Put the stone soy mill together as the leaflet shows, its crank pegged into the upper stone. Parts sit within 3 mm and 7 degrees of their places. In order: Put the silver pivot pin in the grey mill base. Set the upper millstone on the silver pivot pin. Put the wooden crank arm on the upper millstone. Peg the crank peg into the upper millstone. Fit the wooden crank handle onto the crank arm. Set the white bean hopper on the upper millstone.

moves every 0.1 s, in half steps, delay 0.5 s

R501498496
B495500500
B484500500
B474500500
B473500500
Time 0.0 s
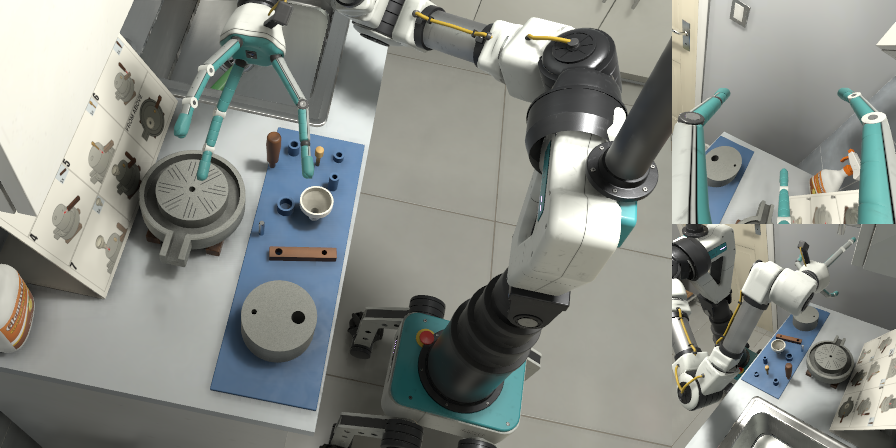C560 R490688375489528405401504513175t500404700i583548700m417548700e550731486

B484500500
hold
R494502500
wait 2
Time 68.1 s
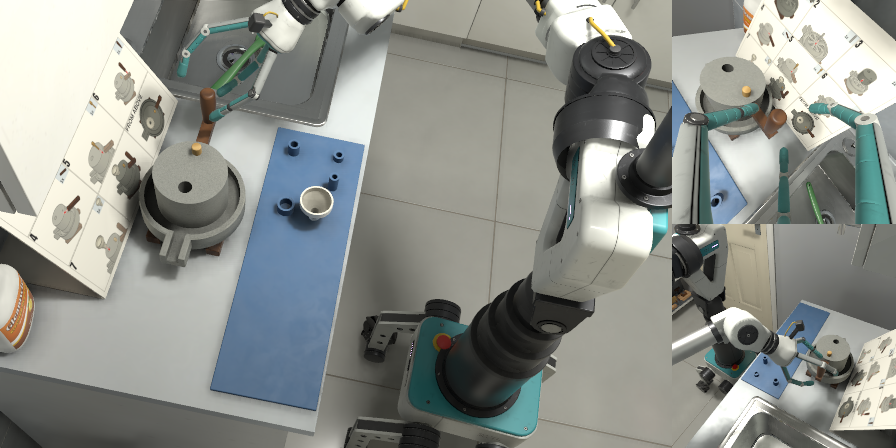C560 R475737440434569471466507594087t500450700i543525700m457525700e596702514

R600532434467482469500
R600540427488486462500
R600546423509488457500e469490493
R595548419533492450500e419482482
R591552418550496448500
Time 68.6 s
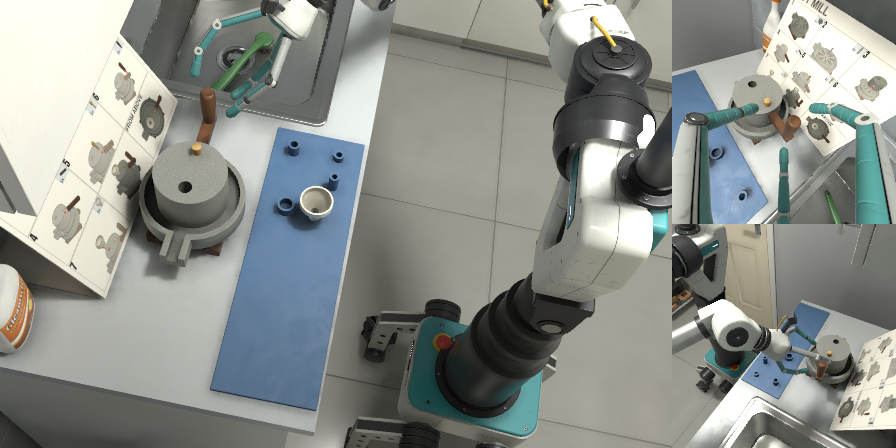C560 R488733431446566448459533585087t500450700i543525700m457525700e603700516

R583556421566498447500
R572560428573500452500
R556558444567500460500
R543554458558500470500
R528544474539500480500
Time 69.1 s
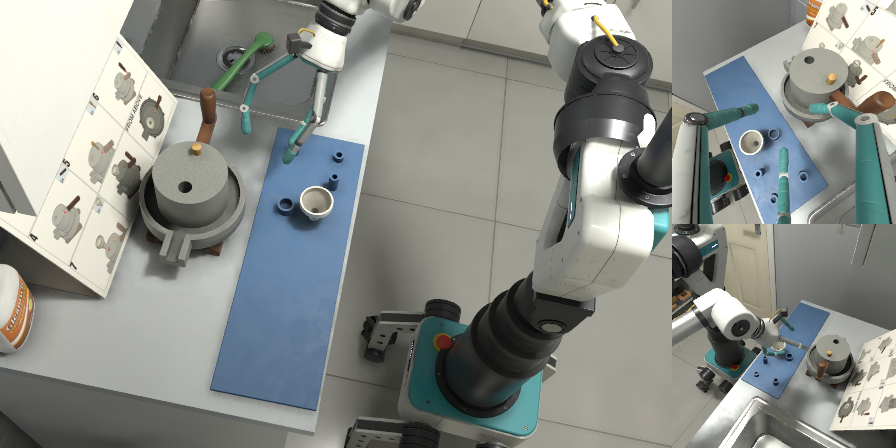C560 R509744417472584453465536586087t500450700i543525700m457525700e593698513

R516534485523500489500
R508520494
R505510498
hold
hold
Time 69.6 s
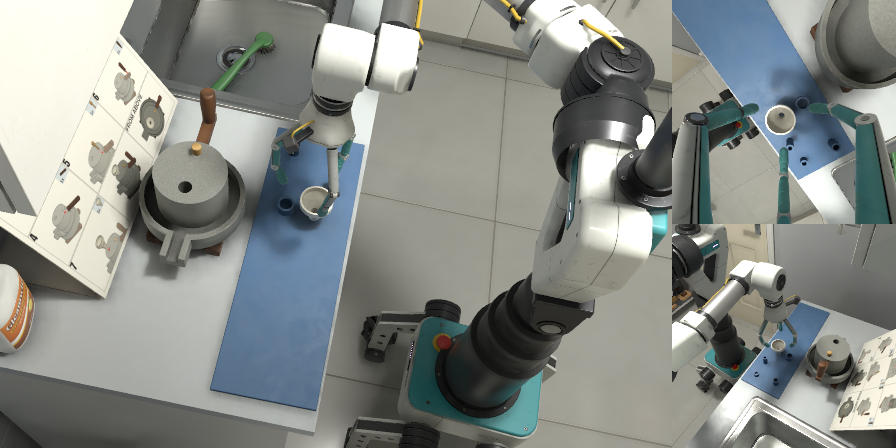C560 R522758408499600496471503596087t500450700i543525700m457525700e560693494

hold
R501502498t500503500i498499500m502499500
R501508498t500505500i496498500m504498500e505500504
R501520498t500505500m504498500
R501526498t500505500i496497500m504498500
R503526499t500505500i496497500m504498500
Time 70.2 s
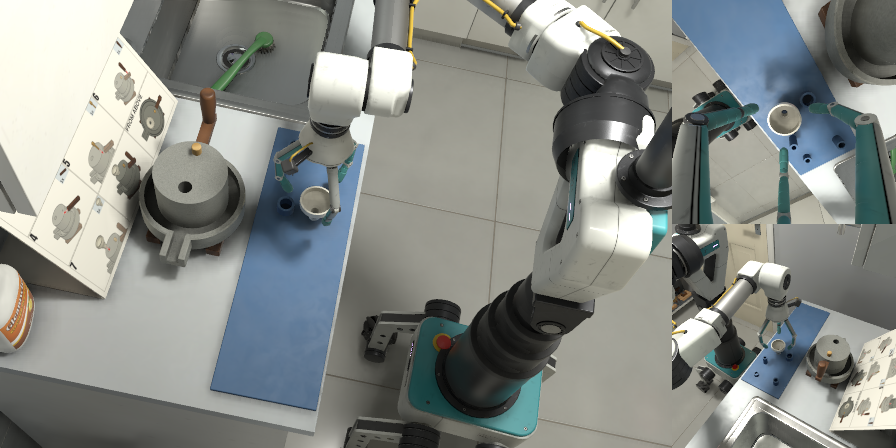C560 R523761408501600500471500596087t500450700i543525700m457525700e558694492

R501518498t500505500i496497500m504497500
Rt500505500i495498500m504497500
Rt500505500i495498500m505497500
R501500498t500505500i495497500m505498500
Rt500506500i495497500m505498500
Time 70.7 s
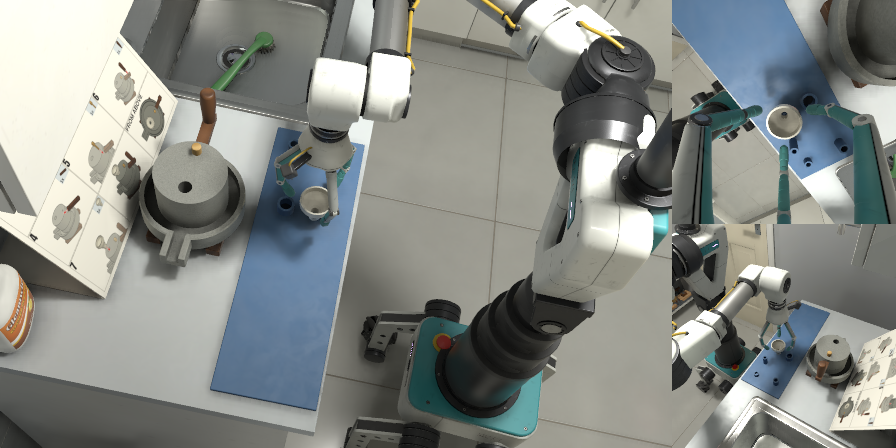C560 R523765408501600500471500596072t500459700i537521700m463522700e558696492

Rt500506500i495497500m505497500
Rt500506500i495497500m505497500
Rt500503499i496498499m504498499
Rt500508498i489494497m510494497
Rt500513496i483490495m517490495
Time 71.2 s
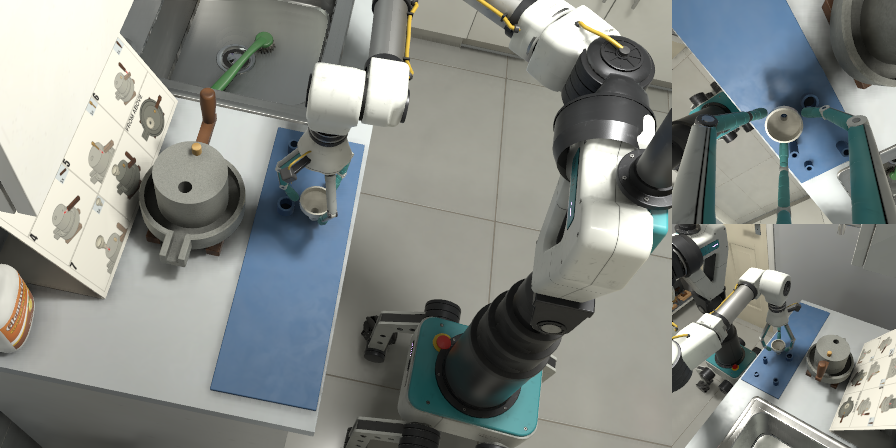C560 R523766408501600500471500596056t500467700i530517700m470518700e558697492

R503496497t500515496i481489494m519489495
R503488497
R501474496t500513497
R499450497i482489495
R495428496
R480406495
R465392492500498500500
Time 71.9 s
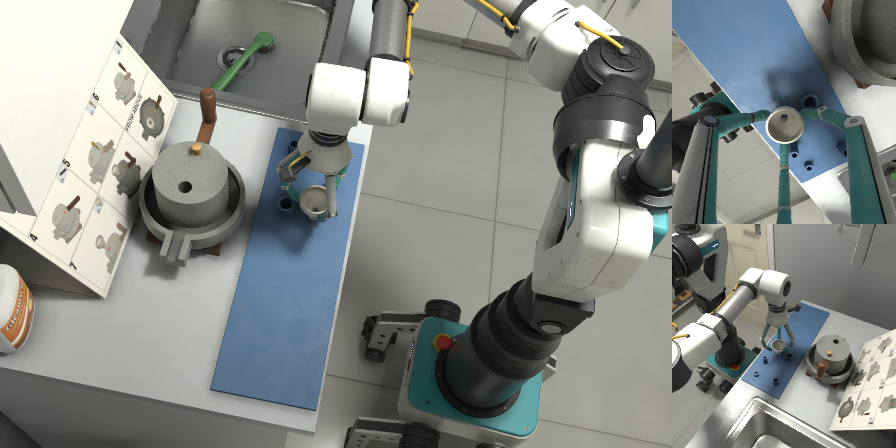C560 R523766408501600500471500596052t500470699i528517699m471517699e558697492

R443392488500494500500
R425400484500492500500
R409416480500490500500e466450454
R397432480502490501500e464438445
R387448479502490501500e464444440
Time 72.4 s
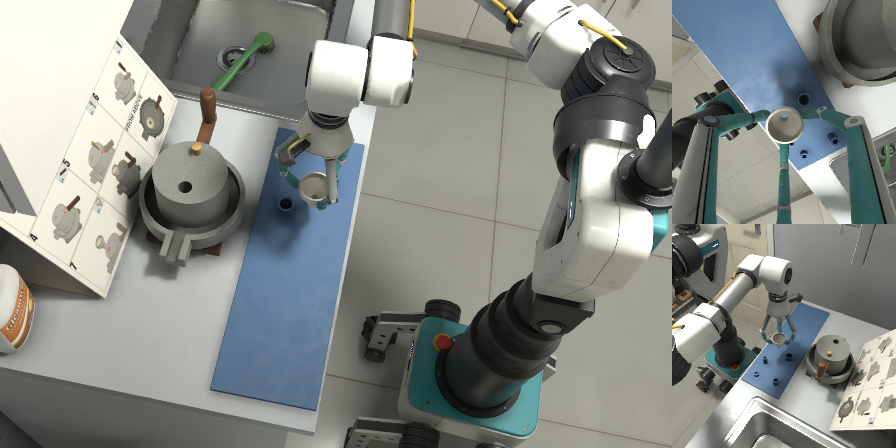C560 R519748407500600500471500596052t500470699i528517699m471517699e556688491

R380462478501490503500
R376476477501490503500
R378488480501488503500
R390498480501490503500
R408506484501490503500
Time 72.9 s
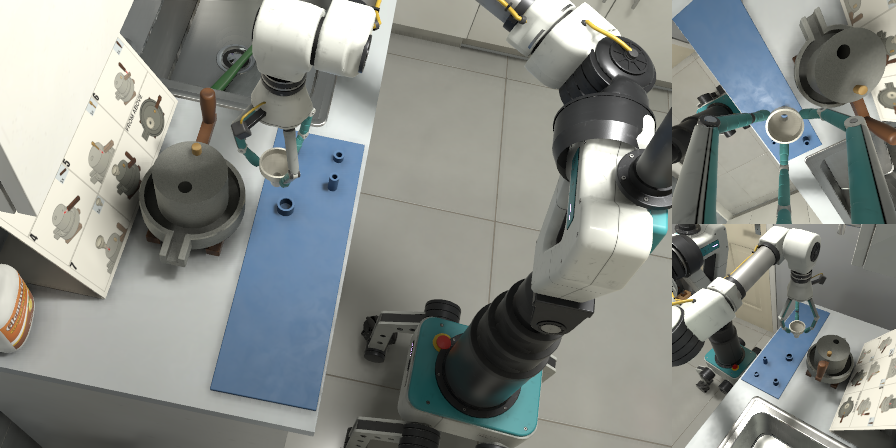C560 R498732404501600500464500593052t500470699i528517699m471517699e549676480

R434512487
R460514492
R480510495501498503500
hold
hold
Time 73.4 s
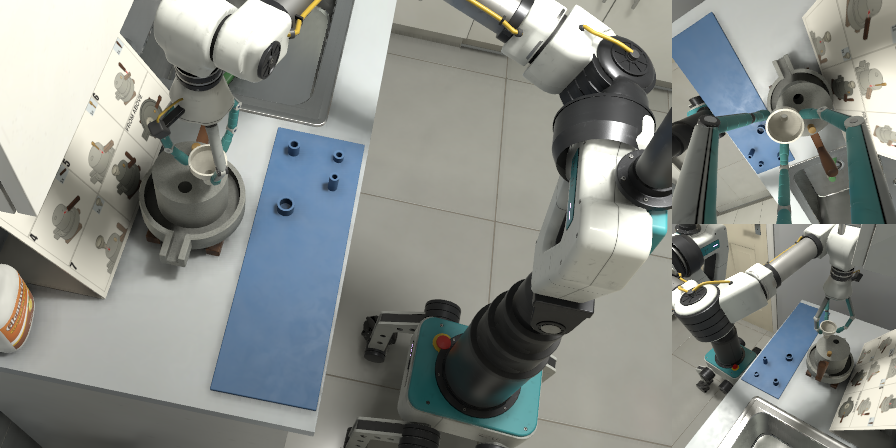C560 R475731400501600501457500590052t500470699i528517699m471517699e539675463

R503498497501500503500
hold
hold
hold
hold
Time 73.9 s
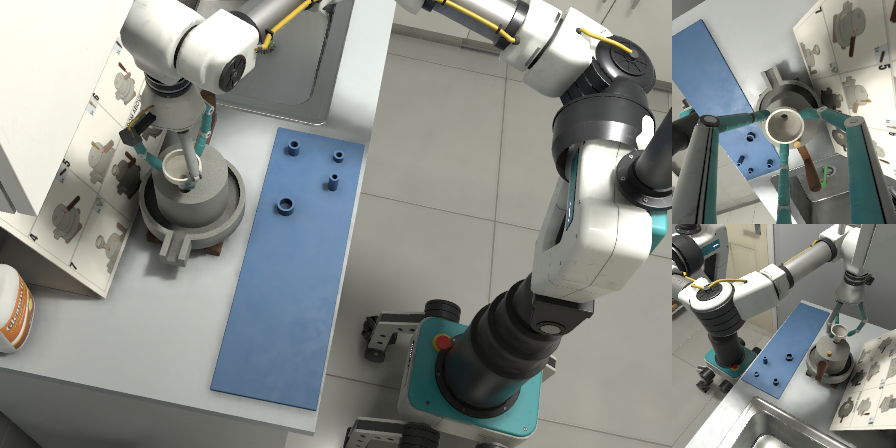C560 R469733399500600501455499589052t500470699i528517699m471517699e537676459

R501502496
R501504496
R501506496502500501500
R503504497
R503504497
R503506497
R501508496i481490495m519490495
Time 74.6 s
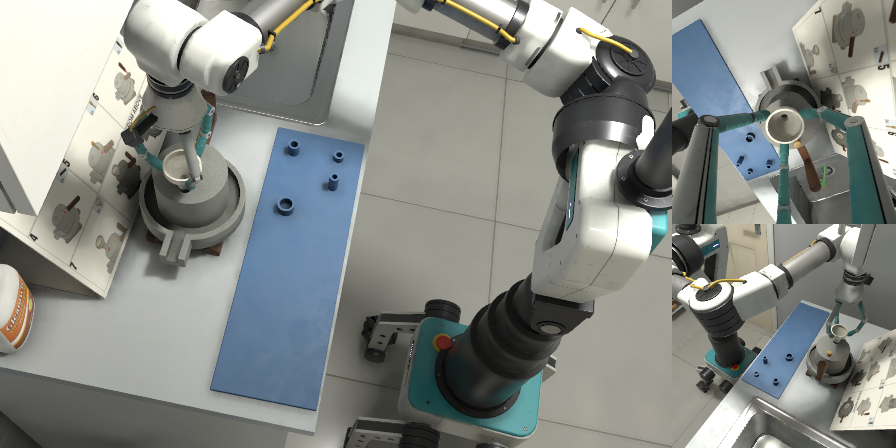C560 R469733399499600501455498589052t500470699i528517699m471517699e537676460

R501508496
R501508496
R503508499
R503508499
R503508499e498500499
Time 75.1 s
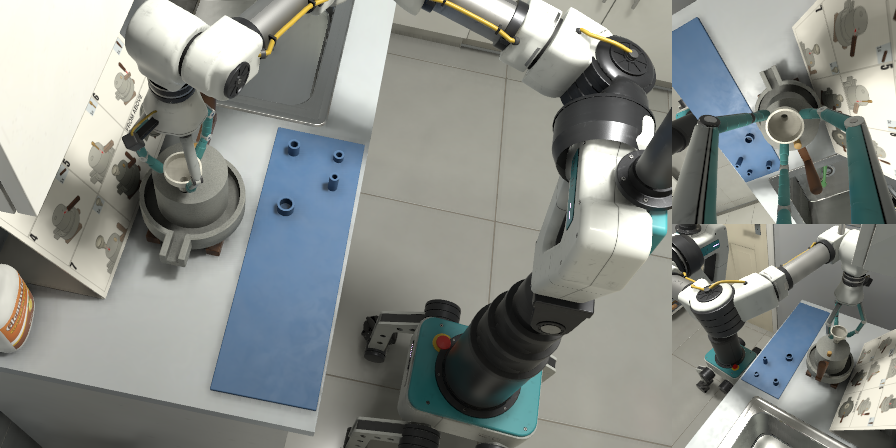C560 R469735399499600502455498589052t500470699i528517699m471517699e537677460

R501508496
R501508496
R503508499
R503506499
hold
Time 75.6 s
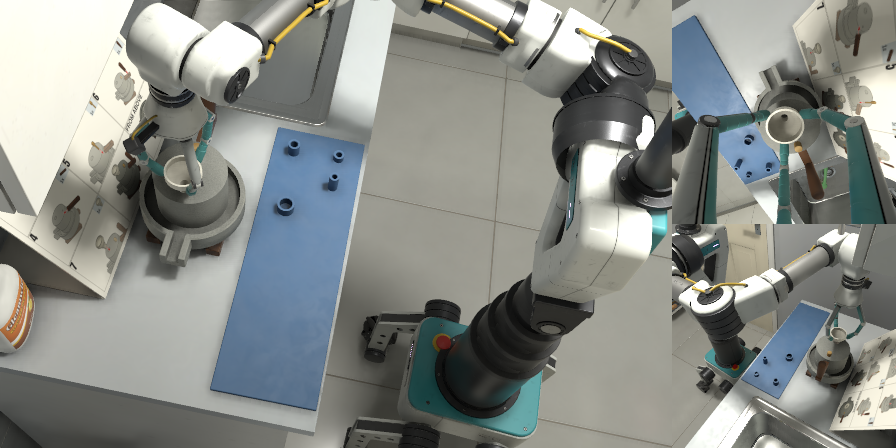C560 R469737399499600502455498589052t500470699i528517699m471517699e537678460

hold
Rt500509498i486492496m515492496
Rt500503499i495497499m505497499
R501498498t500499500i501500500m499500500
Rt500499500i501501500m499501500
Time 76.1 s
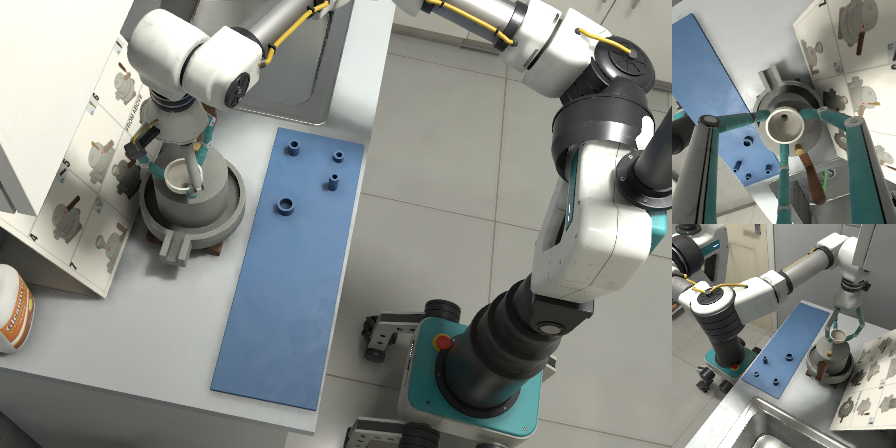C560 R469739399499600502455498589052t500470699i528517699m471517699e537678460

Rt500499500i501501500m499501500
Rt500498500i502501500m498501500
Rt500493500i504502500m495503500
Rt500488500i509505500m491505500
Rt500487500i511506500m490505500
Rm494503500
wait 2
R503496497
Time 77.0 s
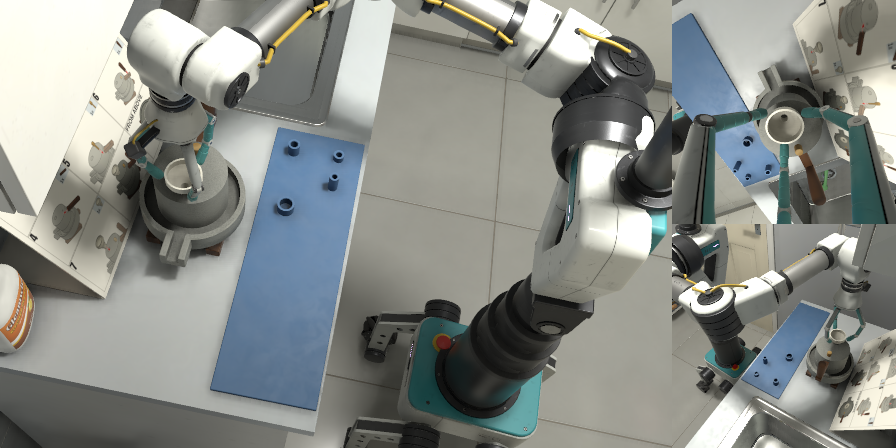C560 R469739399499600502455498589073t500457699i537522700m462523700e537678460

R503488497
R505476498t500499501
R516458503492500504500
R533446510482500508500
R562436522466500518500
R587434531453500524500
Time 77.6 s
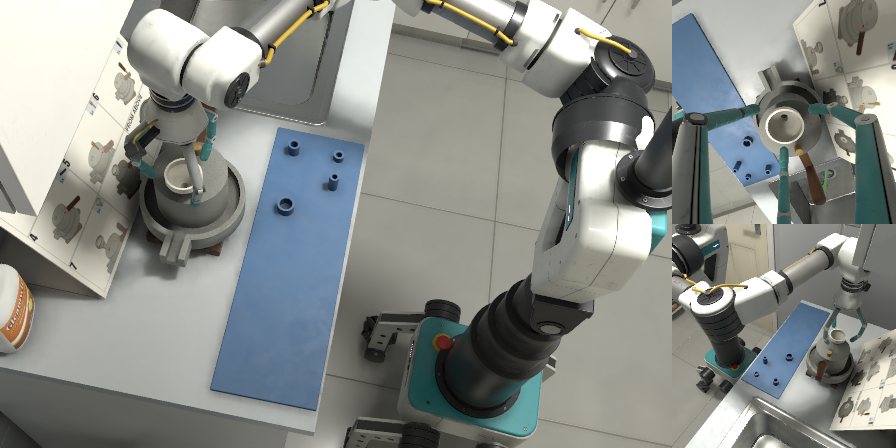C560 R469739399499600502455498589084t500452699i542525699m458524700e537678460

R605434538444500527500
R612438536439498529500e647550665
R615444535439498529500
R613450530441498528500
R602458524449500524500
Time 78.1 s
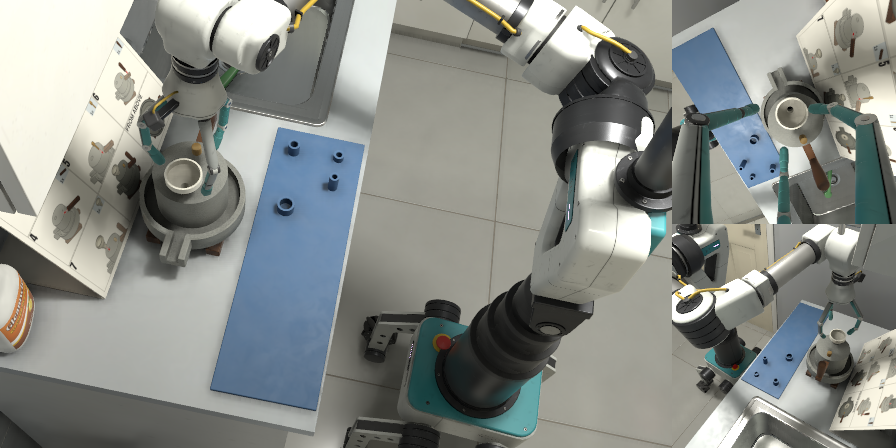C560 R479727402488598482455511589085t500451700i542525699m458524700e546678477

R585468518457498519500
R562480510470498513500
R544490503480498508500
hold
hold
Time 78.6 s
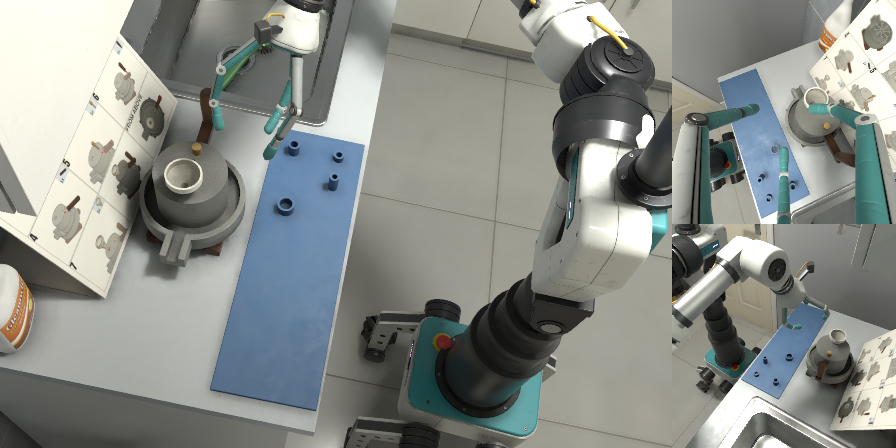C560 R500715407470579447450534579085t500451700i542525699m458524700e580689508

R503500497
hold
hold
hold
hold
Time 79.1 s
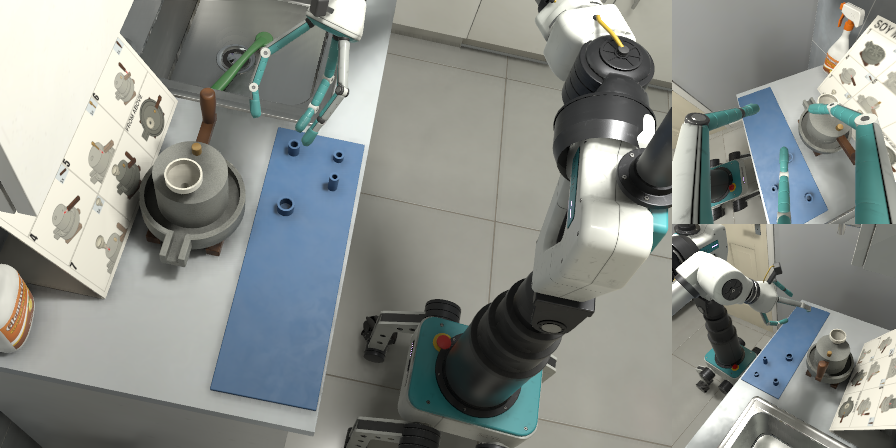C560 R508712408465568436447542573085t500451700i542525699m458524700e595693514

hold
hold
hold
hold
hold
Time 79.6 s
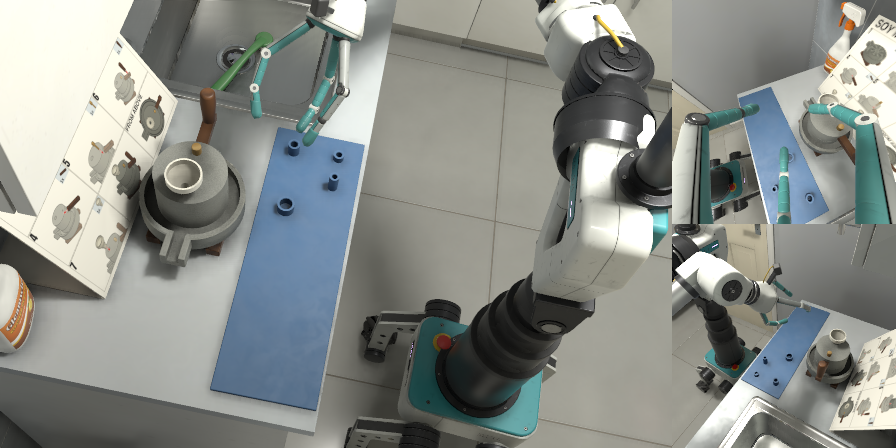C560 R508712408465568435447542573085t500451700i542525699m458524700e595693514

hold
hold
hold
hold
hold
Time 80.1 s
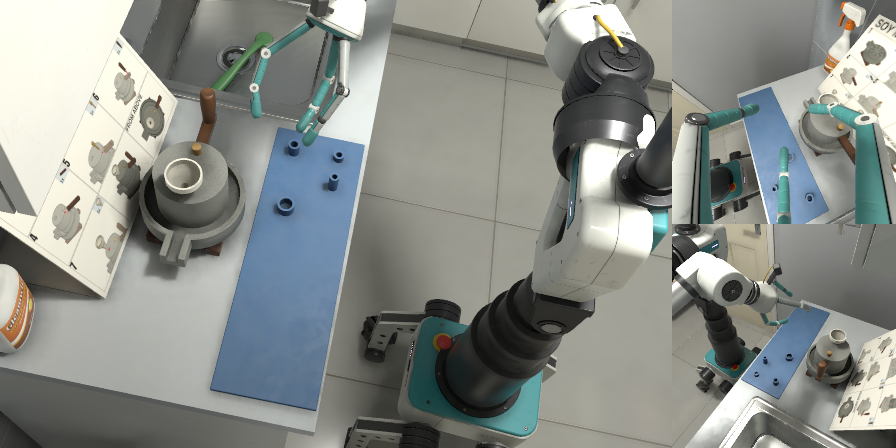C560 R508712408465568435447542573085t500451700i542525699m458524700e595693514

done
